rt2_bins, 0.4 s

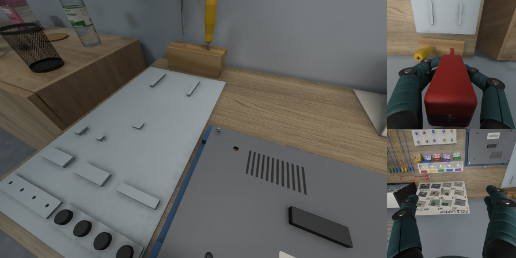R 398 -388 484, 0 0 -100, 0 100 0, 126, tips 0 -75 146, 12 74 147, -12 74 147. L 652 251 237, 0 0 -100, 3 100 0, 35, tips 0 26 144, 12 -26 146, -12 -26 146. Base. Head 22 49. Camera 179 29 237, 61 24 -75, 37 -93 0

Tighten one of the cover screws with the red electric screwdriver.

0 128 128 128 128 128 128 0 128 128 128 128 128 128 128 128 128 128 127 128 128 128 128 215 128 128 129 128 128 128 128 128 128 128 128 128 128 128
